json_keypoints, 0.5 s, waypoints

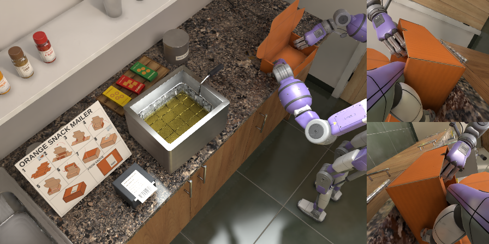R 509 -116 952, 60 3 -80, 0 100 4, 4, tips 15 41 122, 20 59 124, 4 60 124, -13 61 121. L 511 112 932, 59 -3 -81, 1 100 -3, 6, tips 12 -37 123, 21 -59 124, 4 -57 125, -12 -58 121. Base. Camera 24 1225 2234, 38 -40 -83, -73 -68 -1
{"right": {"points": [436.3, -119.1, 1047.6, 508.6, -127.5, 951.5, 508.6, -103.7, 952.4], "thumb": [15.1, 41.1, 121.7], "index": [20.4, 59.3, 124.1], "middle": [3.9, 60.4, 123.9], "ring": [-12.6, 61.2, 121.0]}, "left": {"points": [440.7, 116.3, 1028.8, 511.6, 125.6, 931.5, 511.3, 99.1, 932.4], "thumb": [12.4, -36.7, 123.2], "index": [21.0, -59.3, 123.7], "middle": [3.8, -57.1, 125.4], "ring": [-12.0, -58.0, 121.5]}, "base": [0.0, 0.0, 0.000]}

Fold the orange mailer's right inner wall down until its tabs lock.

{"right": {"points": [436.7, -133.4, 1044.6, 509.3, -123.6, 949.0, 507.8, -103.9, 952.0], "thumb": [19.3, 70.1, 105.7], "index": [19.8, 44.4, 117.8], "middle": [4.3, 52.9, 120.9], "ring": [-11.6, 55.8, 119.3]}, "left": {"points": [439.2, 115.6, 1021.6, 511.0, 121.9, 925.2, 510.8, 101.9, 925.8], "thumb": [13.4, -45.7, 121.2], "index": [21.0, -59.4, 123.7], "middle": [3.8, -52.7, 123.8], "ring": [-12.7, -56.4, 120.6]}, "base": [0.1, 0.0, 0.000]}
